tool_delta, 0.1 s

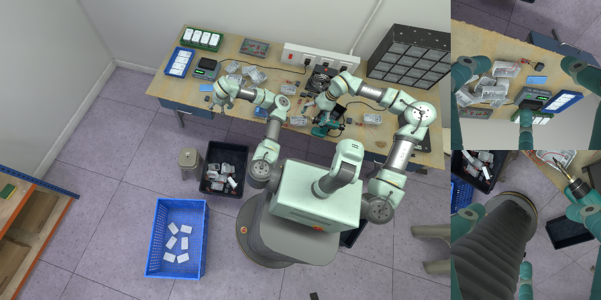R 422 983 640, -15 99 3, 98 16 -15, 100, tips 0 -58 147, 50 29 146, -50 29 146. L -55 1029 746, -12 94 32, -82 10 -57, 88, tips 0 52 147, 45 -26 147, -45 -26 147. Base. Camera 1275, -2 91 41, 100 2 0

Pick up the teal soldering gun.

R513486507542502498501t500500500i500500500m500500500 L500500500500500500501t500500500i500500500m500500500 B500500500
